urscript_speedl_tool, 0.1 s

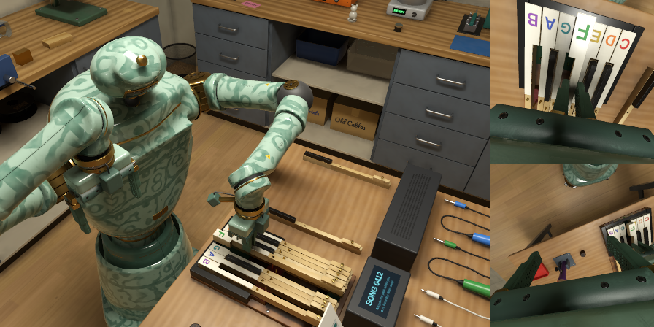R -265 602 552, 0 100 0, 64 0 77, 110. L 5 819 633, 0 100 0, 49 0 87, 11. Base. Camera 1707, 0 66 75, 100 1 0

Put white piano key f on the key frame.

speedl(in_tool([0.000, 0.000, 0.000, 0.00, 0.00, 0.00]), a=5) # right
rq_move(0) # right
speedl(in_tool([-0.002, -0.001, 0.029, 0.00, 0.00, 0.00]), a=5) # left
rq_move(254) # left
set_base([0.000, 0.000, 0.00])
